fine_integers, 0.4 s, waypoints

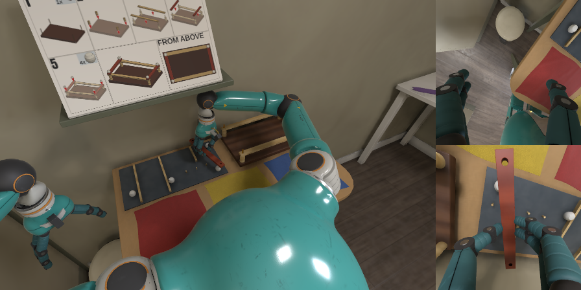R 495 -145 78, -1 10 -99, -15 98 11, 17, tips 0 -17 145, 12 17 146, -12 17 147. L 332 329 184, 1 -1 -100, 34 -94 1, 126, tips 0 75 145, 12 -74 147, -12 -74 147. Base. Camera -74 147 719, 61 -38 -69, -55 -84 -3
49529,-14481,7831,2411,-31267,-1656,1660,0,-1702,14514,1152,1674,14635,-1152,1664,14650,33155,32950,18393,30870,5411,62,12610,0,7515,14544,1151,-7408,14653,-1152,-7408,14653,0,0,0

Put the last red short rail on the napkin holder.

49902,-23111,10308,-2282,-31355,-2063,163,0,-151,13908,1151,471,14206,-1152,454,14213,33152,32951,18392,30878,5413,60,12610,0,7515,14544,1151,-7408,14653,-1152,-7408,14653,10,0,5
